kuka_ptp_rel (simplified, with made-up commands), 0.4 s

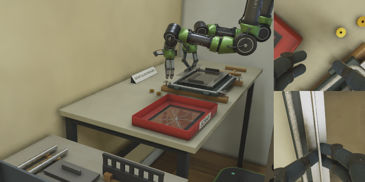R joints -33 2 97 -19 -71 -145, 458 -6 119, -11 0 -99, -99 1 11, 0, tips 0 -7 144, 12 7 146, -12 7 146. L joints 15 -2 103 33 -87 114, 472 271 132, -4 6 -100, 59 -81 -7, 39, tips 0 29 146, 12 -27 147, -12 -28 147. Torso joints 815. Base. Camera -204 1729 578, 48 -81 -32, -86 -52 2

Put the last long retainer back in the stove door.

R: PTP_REL {A1 -0.31, A2 -0.44, A3 0.28, A4 -0.18, A5 0.07, A6 0.37}
L: PTP_REL {A1 0.00, A2 -0.05, A3 0.09, A4 0.00, A5 -0.01, A6 0.01}
L: GRIP(39.0)
